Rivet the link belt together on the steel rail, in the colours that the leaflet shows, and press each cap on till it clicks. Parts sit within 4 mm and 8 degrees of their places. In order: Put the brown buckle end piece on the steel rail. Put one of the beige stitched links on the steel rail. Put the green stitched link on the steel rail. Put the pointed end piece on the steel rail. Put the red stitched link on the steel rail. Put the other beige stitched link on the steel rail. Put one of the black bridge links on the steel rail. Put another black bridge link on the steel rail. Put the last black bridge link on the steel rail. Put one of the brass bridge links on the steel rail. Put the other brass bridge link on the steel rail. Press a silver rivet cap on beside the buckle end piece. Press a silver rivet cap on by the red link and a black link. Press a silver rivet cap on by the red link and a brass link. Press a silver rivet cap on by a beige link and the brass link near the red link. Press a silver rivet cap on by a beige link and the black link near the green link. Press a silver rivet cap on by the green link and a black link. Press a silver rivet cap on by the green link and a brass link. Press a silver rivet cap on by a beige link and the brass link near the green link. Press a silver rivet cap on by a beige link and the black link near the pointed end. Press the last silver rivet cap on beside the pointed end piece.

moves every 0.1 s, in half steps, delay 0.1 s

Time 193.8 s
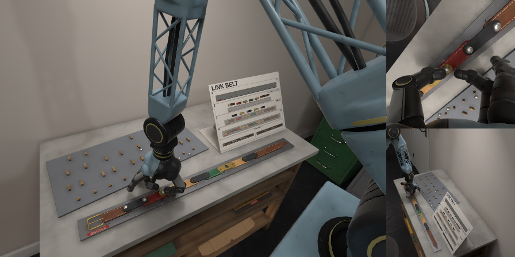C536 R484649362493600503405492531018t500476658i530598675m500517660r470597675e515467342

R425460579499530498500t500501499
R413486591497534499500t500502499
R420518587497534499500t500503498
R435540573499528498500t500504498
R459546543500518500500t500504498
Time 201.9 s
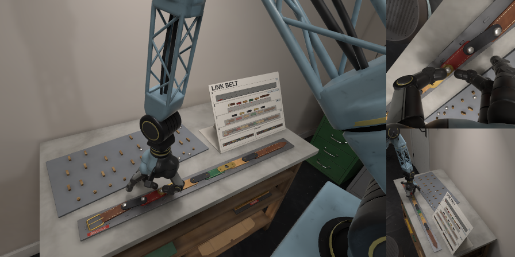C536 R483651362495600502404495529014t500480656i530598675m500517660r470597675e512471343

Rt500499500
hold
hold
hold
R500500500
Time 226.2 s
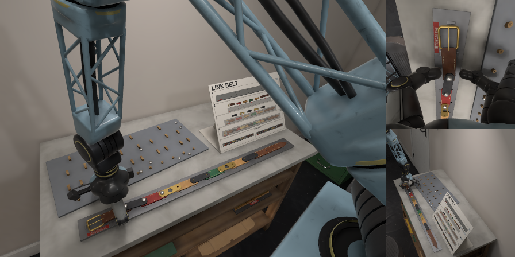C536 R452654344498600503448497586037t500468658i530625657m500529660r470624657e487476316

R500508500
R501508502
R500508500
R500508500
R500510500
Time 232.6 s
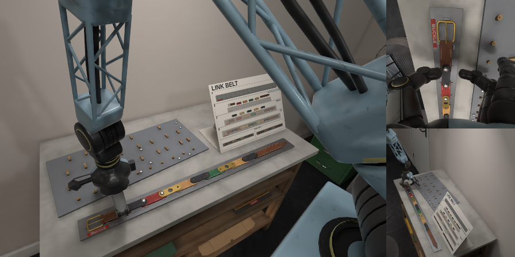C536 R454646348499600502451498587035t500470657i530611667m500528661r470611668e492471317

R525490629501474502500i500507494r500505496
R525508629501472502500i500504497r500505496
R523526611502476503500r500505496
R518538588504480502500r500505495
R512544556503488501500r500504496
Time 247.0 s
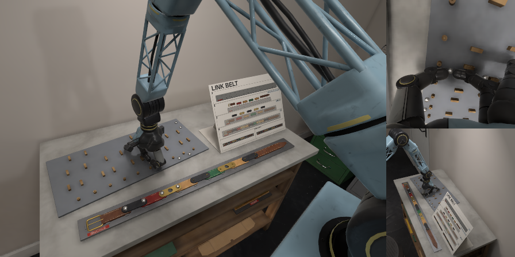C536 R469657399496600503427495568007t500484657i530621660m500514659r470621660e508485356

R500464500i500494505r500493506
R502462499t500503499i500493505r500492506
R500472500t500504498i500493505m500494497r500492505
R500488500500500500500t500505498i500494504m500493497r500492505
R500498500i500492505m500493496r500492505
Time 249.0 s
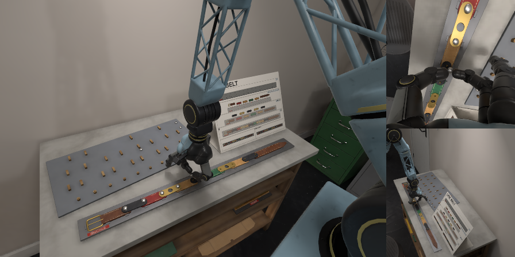C536 R511651378496600504427494568006t500484658i530595676m500513660r470594677e529469354

R503510498
R502502499
hold
hold
R500500500501500502500
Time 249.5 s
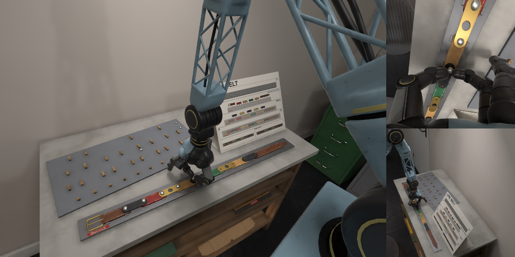C536 R512653377496600504427495568006t500484658i530595676m500513660r470594677e529470355

R502502499505500504500
R503504501
R502506499
R500508500
R500508500
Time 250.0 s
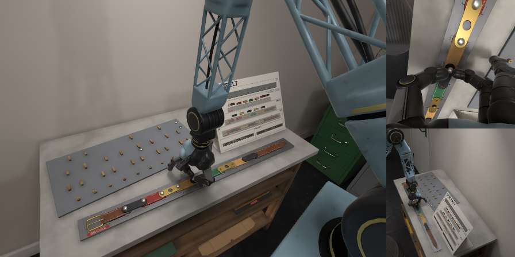C536 R512654377494600506427492568006t500484658i530595676m500513660r470594677e529471356

hold
hold
hold
R500506500
R500508500
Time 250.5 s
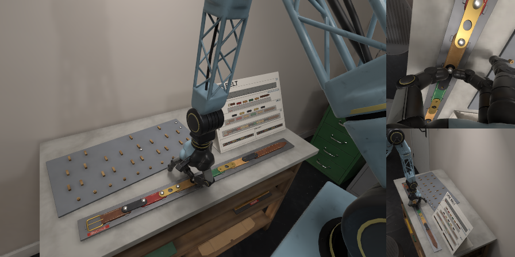C536 R512654377494600506427492568006t500484658i530595676m500513660r470594677e528471357

R501510502
R499512503
R499512503
hold
hold
R501506502t500503499m500496499
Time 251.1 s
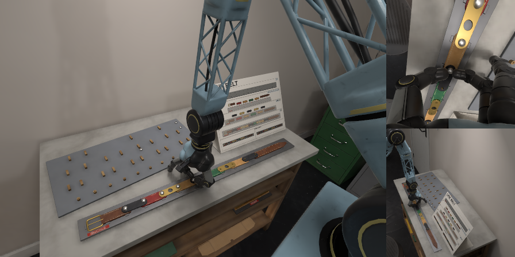C536 R512655377494600506427492568007t500483656i530595676m500514659r470594677e528472357

R501502502t500500501m500499500
R501500502t500499500m500501500
hold
R500502500t500498500m500502500
Rt500498500m500502500
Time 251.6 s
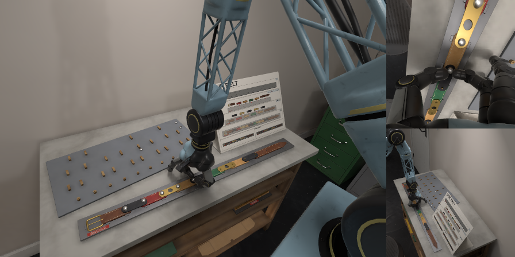C536 R512655377494600506427492568008t500483657i530595676m500514659r470594677e528472357

Rt500496500m500503500
R500500500m500502500
hold
Rt500499501i500513493m500501501r500514493
Ri500520489m500502501r500517491
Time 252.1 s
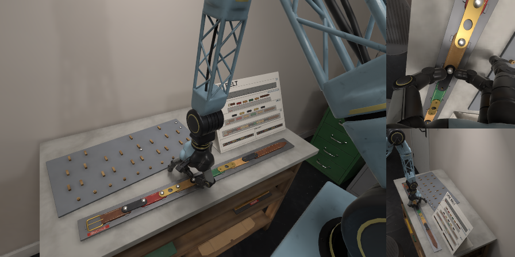C536 R512655377494600506427492568014t500479657i530595676m500517659r470595676e528472357

Ri500520488r500521487
R500498500i500515490
R498482501i500508494r500510492
R495464503500504500500i500505496r500507495
R481454515500520500500i500504497r500506495
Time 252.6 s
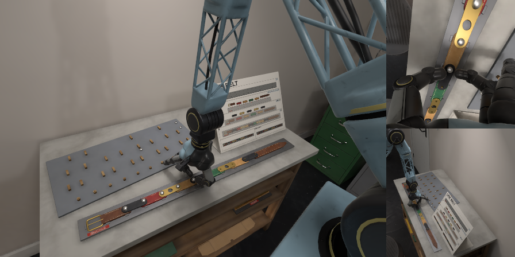C536 R512651378494600506428492569016t500479658i530620661m500518660r470619662e529469355

R464458525500538500500i500504496r500505496
R444464538500552500500
R432472546500560500500r500502498
R426478552499564498500i500502499r500501499
R426486555497564499500
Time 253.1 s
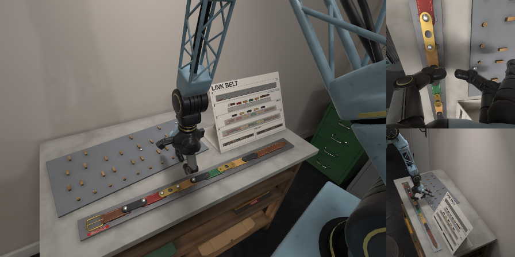C536 R498643387498600507466492594016t500479658i530624657m500519660r470624658e520466344

R423490554500562500500
R426494555500562500500
R423498554500564500500
R425504553500564500500
R426508555500562500500
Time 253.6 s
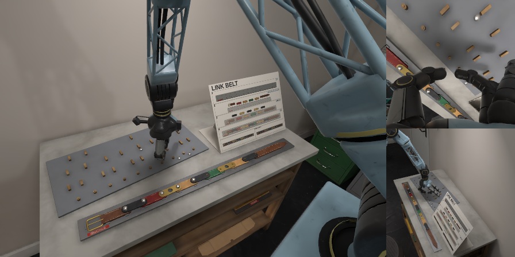C536 R481642400501600506517494598016t500479658i530625657m500519660r470625657e505473339

R425510553500562500500
R426516552501562502500
R430522550501562502500
R440528543501554502500
R452532536500546500500
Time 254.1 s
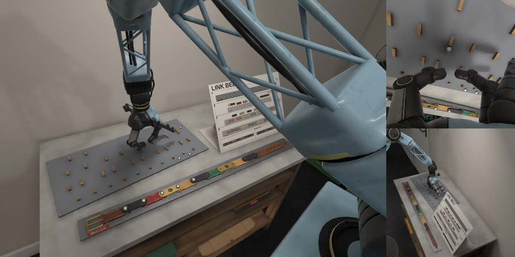C536 R461646414504600503570495571016t500479658i530625657m500519660r470625657e484493336

R467532523503530501500
R481528515503516501500
R493516507
R499506503
hold
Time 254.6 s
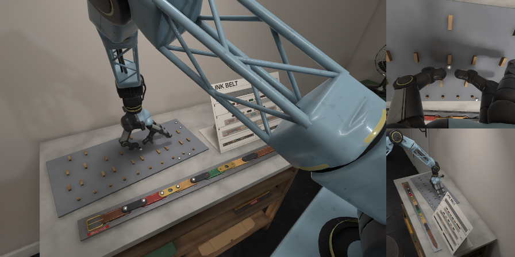C536 R456652418505600503580494560016t500479658i530625657m500519660r470625657e480501337

hold
R500500500
R500504500
R501508497
R501510497
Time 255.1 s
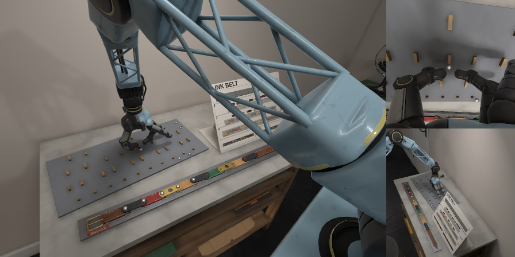C536 R456653418504600504580494560016t500479658i530625657m500519660r470625657e479501338

R502508499
R502508499
R502510499
R501510497
R500510500
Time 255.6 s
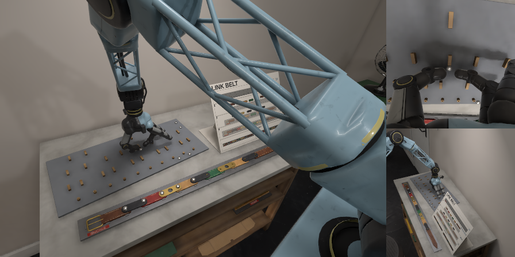C536 R456655417504600504580494560016t500479658i530625657m500519660r470625657e479503338

R500508500
R500510500
R500510500
R500510500
hold
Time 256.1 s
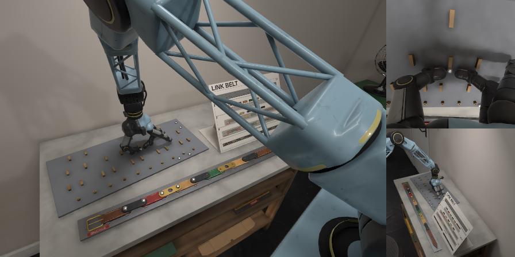C536 R456658417504600504580494560016t500479658i530625657m500519660r470625657e479504339

hold
hold
hold
Rt500499501
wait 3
Rt500503500m500497500
Rt500505500m500495500
hold
R501500502t500504500m500495500
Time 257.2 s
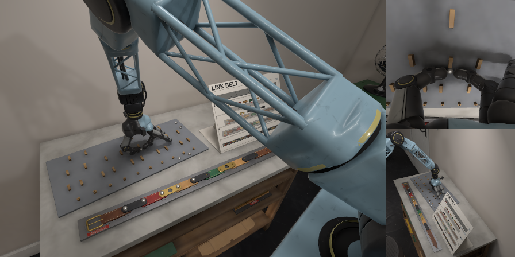C536 R456658417504600504580495560009t500482657i530625657m500515660r470625657e479504339

Rt500503500m500495500
Rt500499500m500499499
Rt500500499i500497502m500497498r500497503
Rt500501498i500494505m500496497r500493506
R500494500t500503498i500493506m500496498
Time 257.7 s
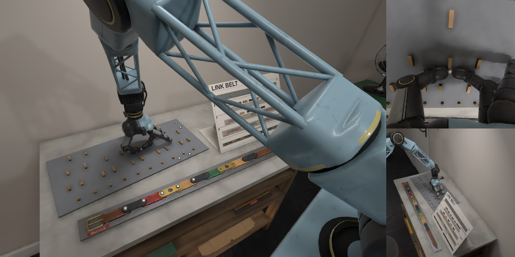C536 R456658417504600504580494560007t500483657i530622659m500513659r470622659e479504339

R500482500t500503499i500492506r500494505
R500468500i500492506m500496499r500494505
R500462500t500504498i500492506m500495498r500493505
R499466498i500492505m500494497
R499482498t500505498i500492505m500493497r500496503
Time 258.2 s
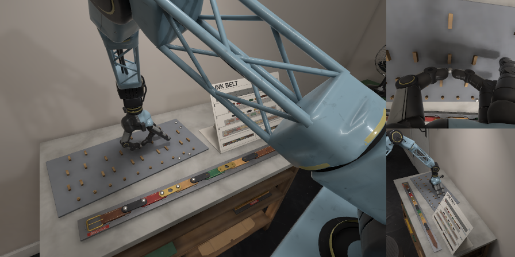C536 R456652417504600504580494560006t500483657i530612667m500513660r470613667e480501337

R500494500499500498500i500492505r500493504
Ri500492505r500493505
Ri500492504m500492496r500495503
R507494496500498500500t500505497i500495503r500496502
R518482491500492500500i500497501r500499500
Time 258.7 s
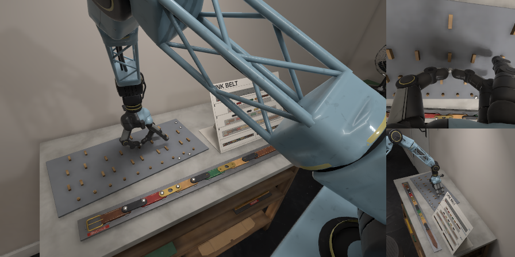C536 R456650417505600503579494560006t500483658i530599675m500513660r470605672e480499336

R537470484500482500500i500497501r500498501
R563464472500472500500i500498501r500496502
R586470460500462500500i500497501
R604476450498456501500
R610484446498452501500r500497501
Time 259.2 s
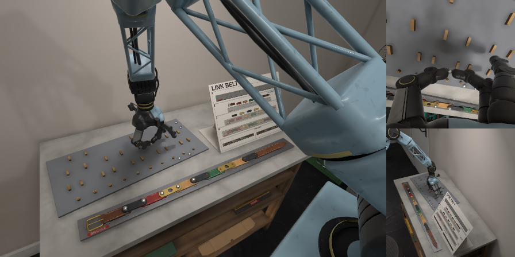C536 R473643409503600505560494580006t500483658i530595676m500513660r470600674e492483336

R616492447498452501500
R616498445499452498500r500497501
R616504445499452498500r500496501
R613510447497454499500
R608516450497456499500
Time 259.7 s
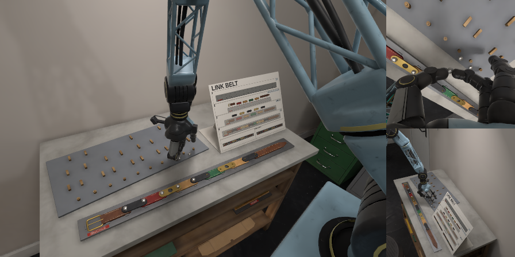C536 R500642396501600506525494597006t500483658i530594676m500513660r470595676e510470341

R600522453497460499500
R587528458498462501500
R576534466498466501500
R553538476499478498500
R528534484499488498500
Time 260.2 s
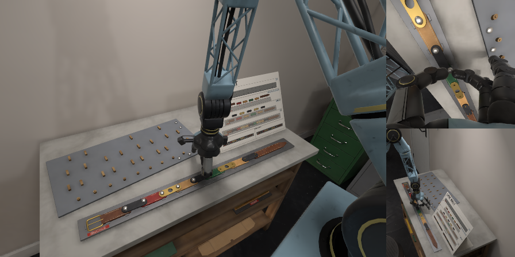C536 R523649386499600505491495599006t500483658i530594676m500513660r470594676e531467353

R510518494
hold
hold
hold
R500502500
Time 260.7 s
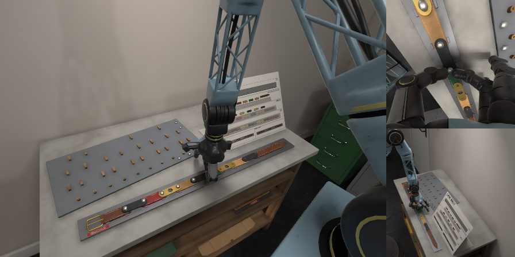C536 R525652384499600505488495599006t500483658i530594676m500513660r470594676e533470358

hold
R501504502
R501506502
R500508500
R500508500
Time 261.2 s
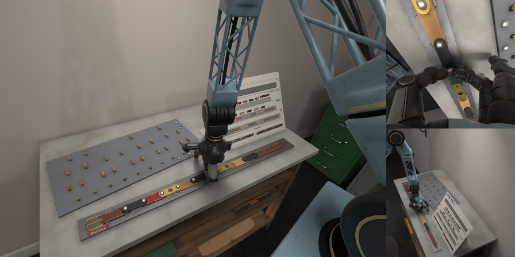C536 R525654384499600505488495599006t500483658i530594676m500513660r470594676e533471359

R500506500
hold
R500500500
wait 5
R500504500
R500508500
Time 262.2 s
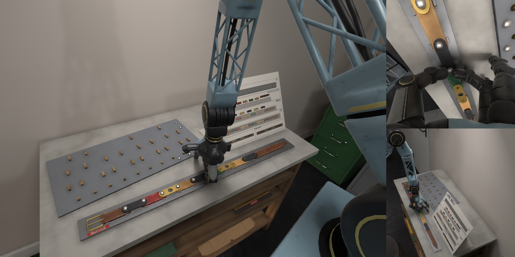C536 R525654384499600505488495599006t500483658i530594676m500513660r470594676e533471359

R500510500
R500512500m500493497
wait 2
R500504500t500503499m500496499
R500500500t500500501m500499500
Rt500499500m500501500
hold
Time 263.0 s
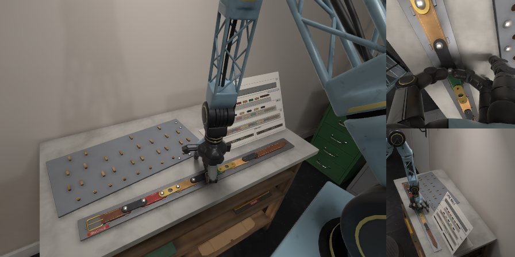C536 R525655384499600505488495599007t500483657i530594676m500513659r470594676e533472360

Rt500498500m500502500
Rt500498500i500502499m500503500r500502499
Rt500496500i500504498m500505500r500504498
Rt500497500i500512494r500512494
Ri500520489m500503501r500516492
Ri500520488r500521488
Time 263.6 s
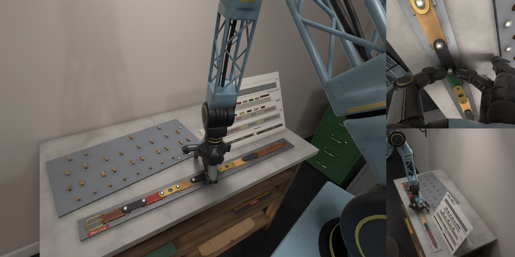C536 R525655384499600505488495599015t500479657i530601673m500518659r470601673e533472360

Ri500516489
Rt500500501i500511491r500513490
R500496500i500507494
R500482500r500505495
R497466502i500502498r500503497
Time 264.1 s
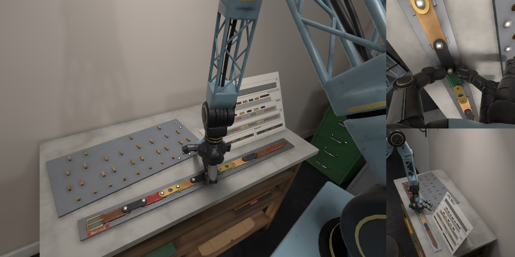C536 R525654384499600505488495599017t500479658i530623658m500519660r470623659e533471359

R483450514
R465444527i500501499
R439452549
R422468564
R413492572
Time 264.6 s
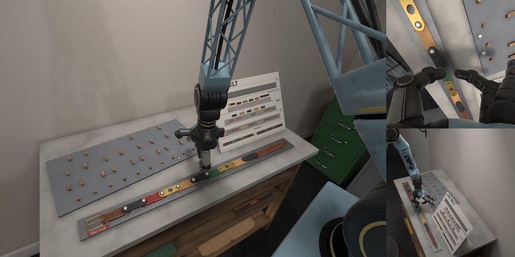C536 R516643392499600505488495599017t500479658i530624657m500519660r470624657e531465350

R414512569
R428532558
R444542543503498501500
R468542525
R484534512
